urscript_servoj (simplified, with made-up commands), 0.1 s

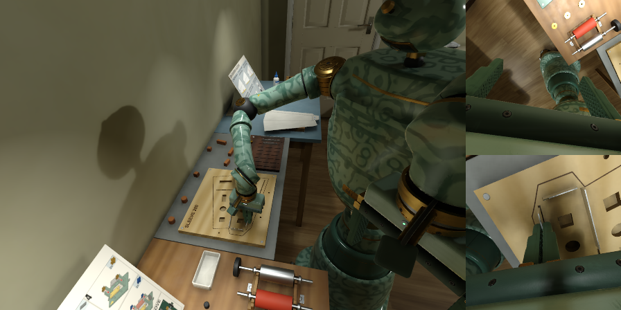R joints 71 35 -94 99 93 -90 50, 437 -155 44, 0 0 -100, 70 -72 0, 2. L joints 140 50 -113 97 160 -122 85, 451 291 443, 0 0 -100, 0 -100 0, 110. Torso joints 354. Base. Camera 678 357 762, -30 -74 -60, -90 43 -8
right: servoj([1.2417, 0.6155, -1.6360, 1.7197, 1.6260, -1.5770, 0.8647])
right: rq_move(251)
left: servoj([2.4353, 0.8784, -1.9696, 1.6878, 2.7936, -2.1377, 1.4902])
left: rq_move(0)
set_torso([0.354])
set_base([0.000, 0.000, 0.0000])

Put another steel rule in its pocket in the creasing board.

right: servoj([1.2292, 0.6095, -1.6366, 1.7034, 1.6104, -1.5632, 0.8539])
right: rq_move(255)
set_base([0.000, 0.000, 0.0005])
